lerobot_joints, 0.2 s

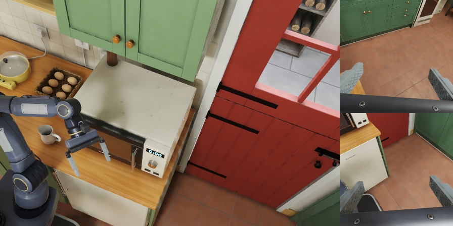R joints -3 -11 -17 83 26 89 106, 371 -281 1267, 41 65 -64, 85 -53 1, 110. L joints -4 -28 -9 99 17 69 134, 342 263 1267, 65 -51 -57, -57 -82 9, 110. Torso joints 483. Camera 649 -112 2327, -10 55 -83, 93 35 12
{"right_j1.pos": -2.6, "right_j2.pos": -11.4, "right_j3.pos": -17.4, "right_j4.pos": 82.5, "right_j5.pos": 25.9, "right_j6.pos": 89.1, "right_j7.pos": 105.9, "right_grip.pos": 100, "left_j1.pos": -3.8, "left_j2.pos": -27.7, "left_j3.pos": -9.4, "left_j4.pos": 98.8, "left_j5.pos": 17.4, "left_j6.pos": 69.2, "left_j7.pos": 133.5, "left_grip.pos": 100, "t1.pos": 483.0}

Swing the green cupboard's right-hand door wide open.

{"right_j1.pos": -2.3, "right_j2.pos": -11.6, "right_j3.pos": -17.5, "right_j4.pos": 83.5, "right_j5.pos": 26.0, "right_j6.pos": 88.5, "right_j7.pos": 105.2, "right_grip.pos": 100, "left_j1.pos": -3.9, "left_j2.pos": -27.9, "left_j3.pos": -9.7, "left_j4.pos": 99.6, "left_j5.pos": 17.5, "left_j6.pos": 68.6, "left_j7.pos": 133.1, "left_grip.pos": 100, "t1.pos": 508.4}
